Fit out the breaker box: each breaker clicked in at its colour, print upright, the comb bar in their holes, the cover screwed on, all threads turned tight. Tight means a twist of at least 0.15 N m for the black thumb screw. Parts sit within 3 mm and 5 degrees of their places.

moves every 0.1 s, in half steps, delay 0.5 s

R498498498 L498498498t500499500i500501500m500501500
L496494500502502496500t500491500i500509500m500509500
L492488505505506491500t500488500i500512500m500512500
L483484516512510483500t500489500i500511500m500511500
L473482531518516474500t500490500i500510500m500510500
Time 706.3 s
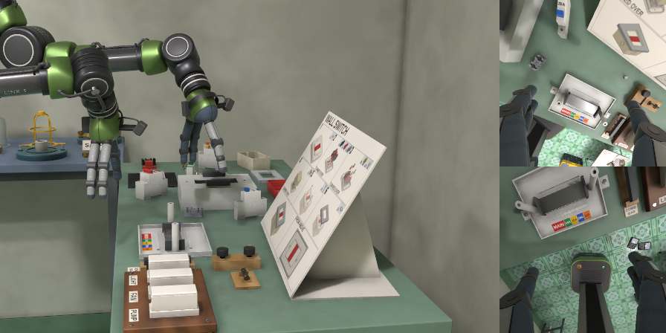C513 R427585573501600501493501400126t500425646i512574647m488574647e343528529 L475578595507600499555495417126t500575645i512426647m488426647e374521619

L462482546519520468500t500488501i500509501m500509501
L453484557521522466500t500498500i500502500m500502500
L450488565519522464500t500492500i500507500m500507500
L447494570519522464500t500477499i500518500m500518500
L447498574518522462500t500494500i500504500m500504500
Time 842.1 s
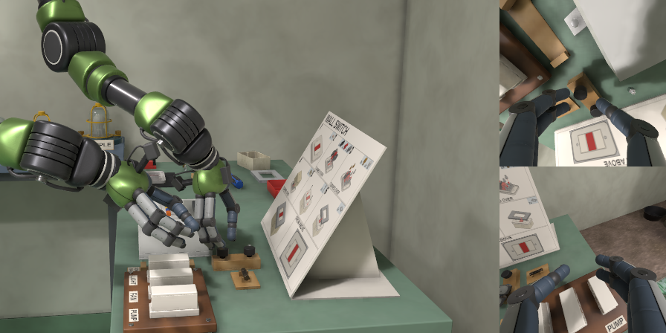C513 R474584495580557484481500402037t500472645i512527646m488526646e348535519 L487606547521597488549500587037t500528646i512473646m488473646e408518592

L498498502
hold
hold
Lt500495500i500504500m500504500
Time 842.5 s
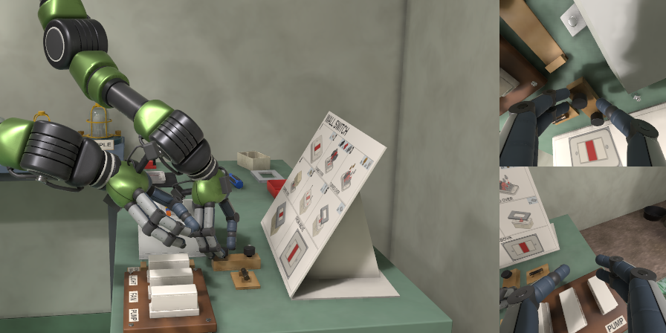C513 R474584495580557484481500402037t500472645i512527646m488526646e348535519 L487610547521597488549500587037t500528646i512473646m488473646e409517591

hold
Lt500495500i500504500m500504500
Lt500495500i500504500m500504500
Lt500495500i500504500m500504500
Lt500495500i500504500m500504500
Lt500495500i500504500m500504500
Lt500495500i500505500m500504500
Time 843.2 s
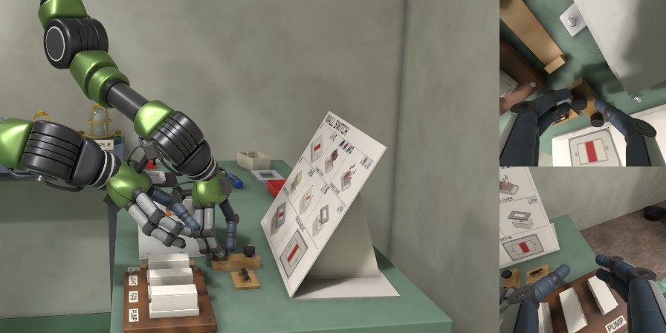C513 R474584495580557484481500402037t500472645i512527646m488526646e348535519 L487610547521597488549500587030t500524646i512476646m488477646e409517591

Lt500495500m500504500
Lt500499500i500505500m500499500
Li500505500
Li500506500
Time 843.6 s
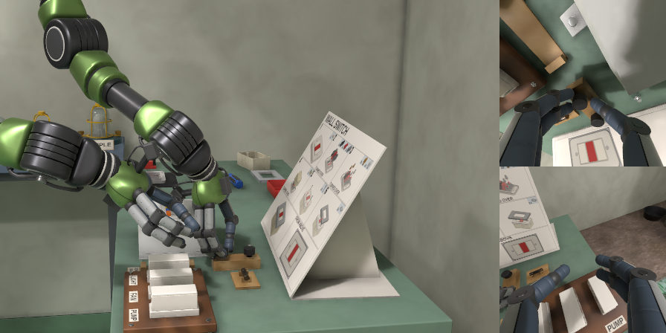C513 R474584495580557484481500402037t500472645i512527646m488526646e348535519 L487610547521597488549500587021t500518646i512479646m488481646e409517591

Li500507500m500501500
Lt500495498i500504498m500503499
Lt500489495i500509496m500508497
Lt500484493i500513495m500512496
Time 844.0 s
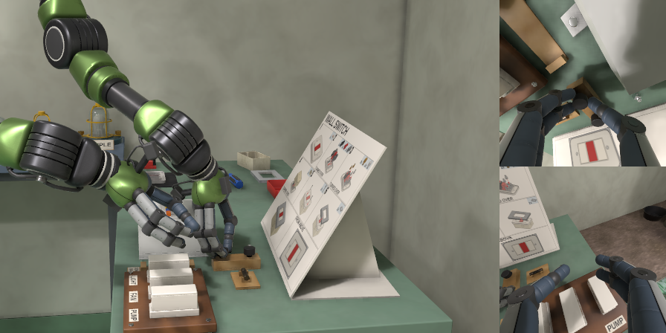C513 R474584494580557484481500402037t500472645i512527646m488526646e348535519 L487609547521597488549500587017t500516646i512481647m488481647e409517591

Li500515495m500513496
hold
hold
L500490504i500515494
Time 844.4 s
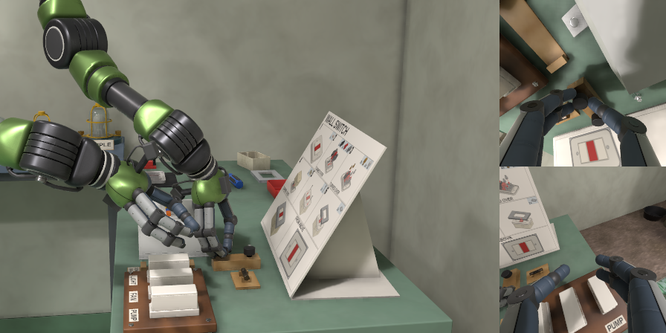C513 R474584494580557484481500402037t500472645i512527646m488526646e348535519 L487609547521597488549500587016t500515645i512482647m488482647e409517591

L498474504m500513495
L498446504
R498498502 L493420507
L476404519
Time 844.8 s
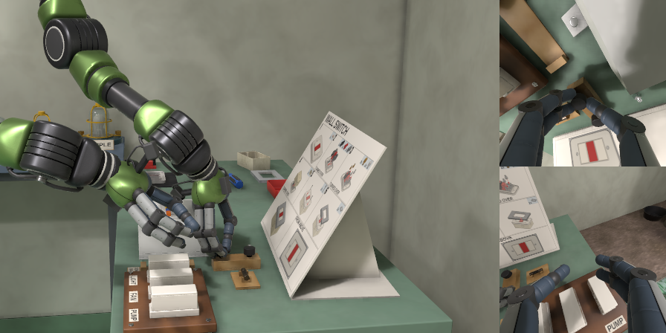C513 R474584494580557484481500402037t500472645i512527646m488526646e348535519 L487609547521597488549500587013t500512644i512482647m488482646e409517591

L455404531500502500500
L428422547
L411448559
L402476566
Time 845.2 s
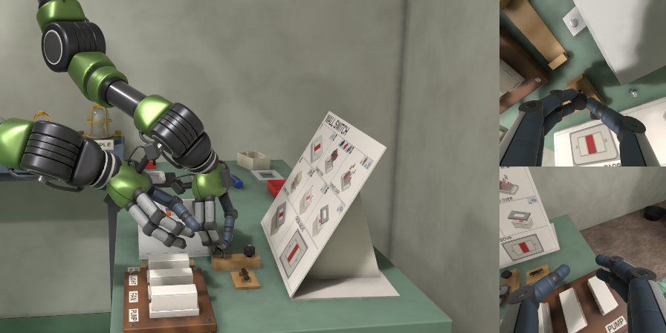C513 R475584495580557484481500402037t500472645i512527646m488526646e348535519 L487603547521597488549500587013t500513644i512483646m488483646e406520594

L404498566500502502500
L423512554
L447520537
L472516519
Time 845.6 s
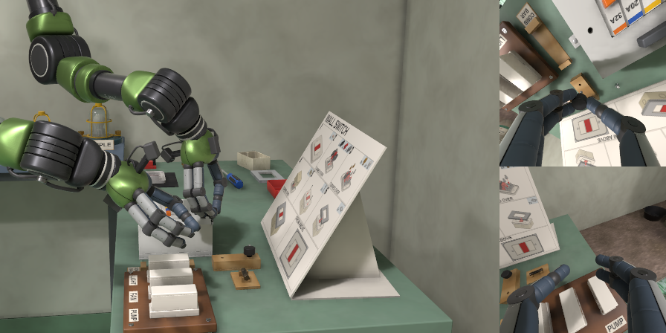C513 R474584495580557484481500402037t500472645i512527646m488526646e348535519 L478589553522597488550500587013t500513644i512483646m488483646e394528604

hold
hold
hold
hold
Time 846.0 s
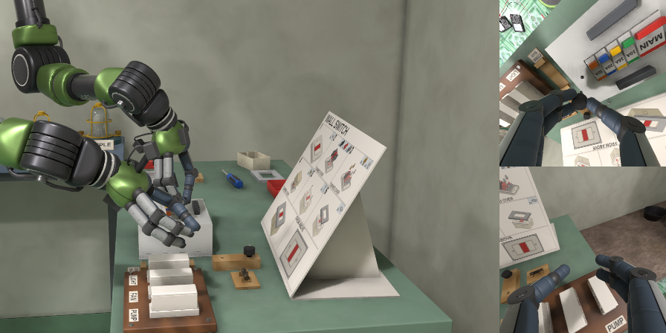C513 R474584495580557484481500402037t500472645i512527646m488526646e348535519 L464590562521597487551500586013t500513644i512483646m488483646e382533614

L498506504495500509500
L499516506489502515500
L501518506489502515500
L500516504
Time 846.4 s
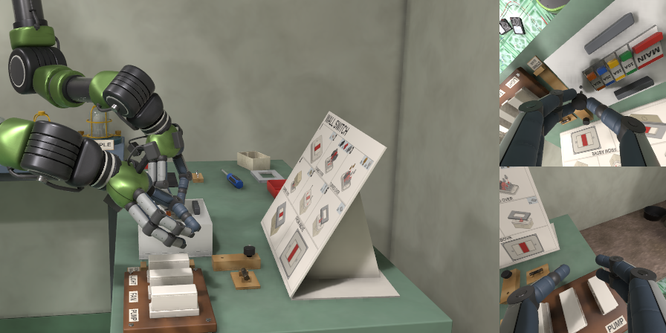C513 R475584495580557484481500402037t500472645i512527646m488526646e348535519 L463591563521597487551500586013t500513644i512483646m488483646e381533615

L498512502498504504500
L498512502500508500500
L498510502500516500500
L498510502500524500500
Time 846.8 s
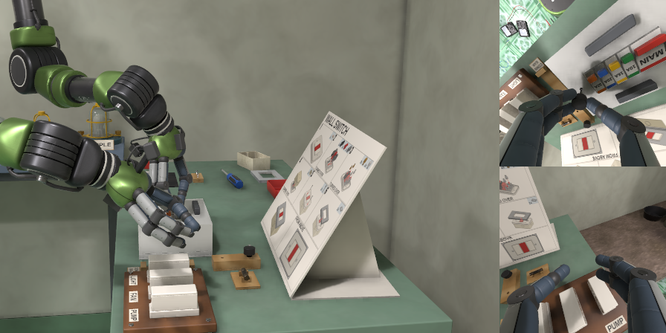C513 R474584495580557484481500402037t500472645i512527646m488526646e348535519 L463593563515598483551507586013t500513644i512483646m488483646e382533616

L500510502500534500500
L500510502500542498500
L500506502500546498500
L500502502500548498500t500488495i500511496m500514495
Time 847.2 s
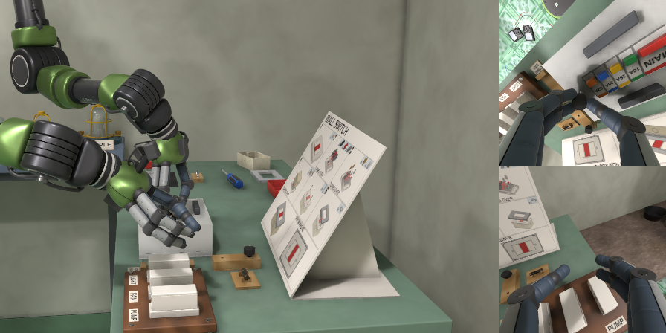C513 R475584495580557484481500402037t500472645i512527646m488526646e348535519 L463595563512598482555508583013t500513644i512483646m488483646e382533616

L502500502500546500500
L500498502500542500500
L500498502500530500500
hold
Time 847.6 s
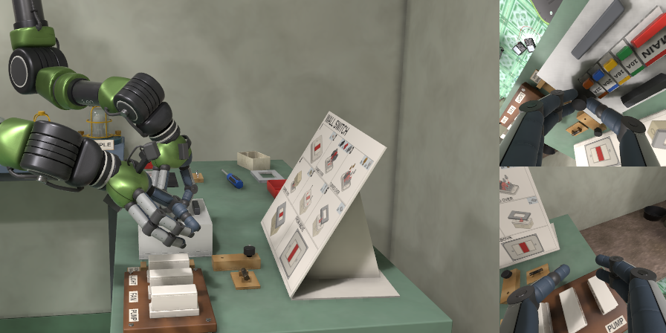C513 R475584495580557484481500402037t500472645i512527646m488526646e348535519 L463597563508598480571508570012t500513644i512484646m488482646e380533618

hold
hold
hold
L498496502t500491497i500509497m500511496
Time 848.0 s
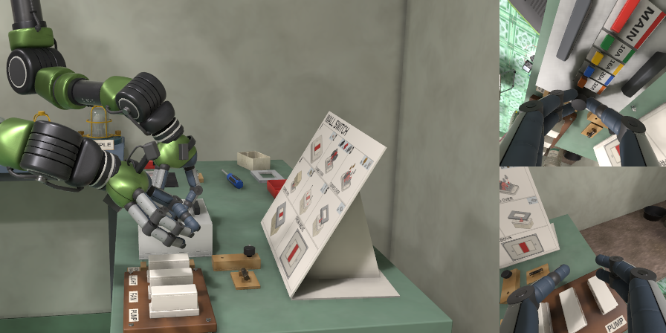C513 R475584495580557484481500402037t500472645i512527646m488526646e348535519 L463597563503598479586508551012t500513644i512484646m488483646e379534620

Lt500497499i500503499m500504499
L498492500506492497500t500501500i500499500m500499500
L496492498514484495500t500502500i500498500m500498500
L496490496521476492500t500503500i500497500m500497500
L495490494525470491500t500504500i500496500m500496500
L497490494527468489500t500514500i500488500m500489499
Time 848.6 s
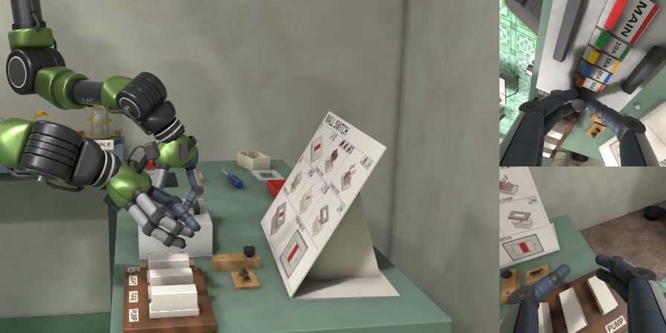C513 R475584494580557484481500402037t500472645i512527646m488526646e348535519 L463597563503598479587508549013t500513645i512484646m488482647e379534620

L497492492529466489500i500490500m500492499
L497494492529466489500i500494500m500495500
L497496492529466489500t500504500
L495496494529466491500
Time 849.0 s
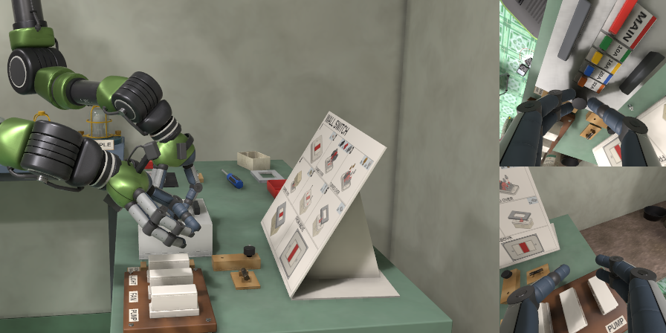C513 R475584495580557484481500402037t500472645i512527646m488526646e348535519 L463596563508599489581500559020t500517645i512480646m488479647e381533617

L497496492527468491500
L509496487520476494500
L522498484
L539498490
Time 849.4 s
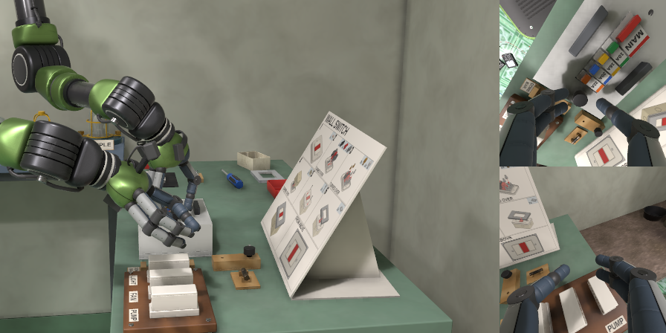C513 R475584495580557484481500402037t500472645i512527646m488526646e348535519 L463595562514599507568485572041t500529645i512472646m488471647e386531609

L545498504
L526498522
L497498534
L466500546
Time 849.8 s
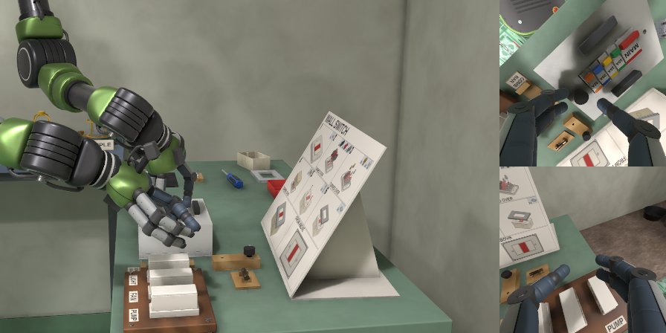C513 R475584494580557484481500402037t500472645i512527646m488526646e348535519 L465595560516596522556473579041t500530645i512472646m488471647e392527599

L447500552i500501500
L436504563i500506500
L437502558i500510500
L446504527m500507499
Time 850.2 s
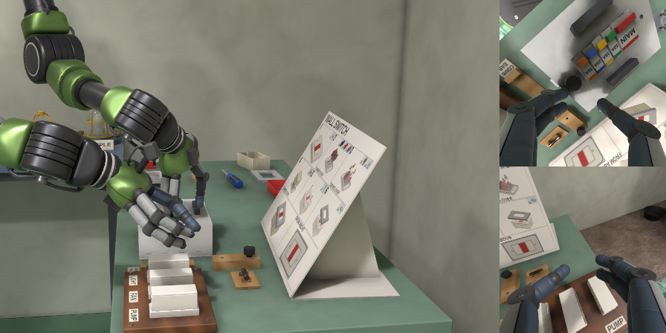C513 R475584494580557484481500402037t500472645i512527646m488526646e348535519 L470594562516596522555473579042t500530645i512470646m488471647e395526598

L472502479i500501500m500511499
L518500438m500504500
L559500426m500501500
L577498446m500499500
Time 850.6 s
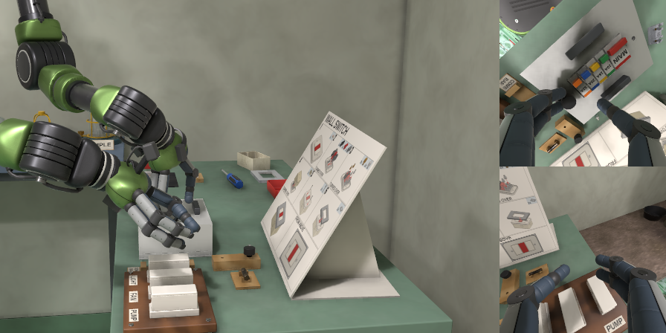C513 R474584494580557484481500402037t500472645i512527646m488526646e348535519 L461594569516596522555473579046t500530645i512470647m488462647e386531607

L570496479
L533496513
L498496536
L465498548
